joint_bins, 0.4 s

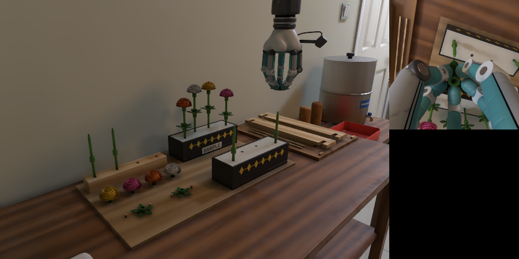R joints 40 31 87 0 62 -75, 513 -383 261, 0 0 -100, 82 57 0, 18, tips 0 -17 147, 17 -6 148, 11 14 148, -10 14 148, -17 -6 148. Torso joints 702. Base. Camera 278 477 441, 49 -80 -34, -86 -51 -2

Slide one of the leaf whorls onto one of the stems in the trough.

128 138 135 128 111 128 6 128 128 128 128 128 128 128 128 128 128 128 128 128 128 128 128 128 128 128
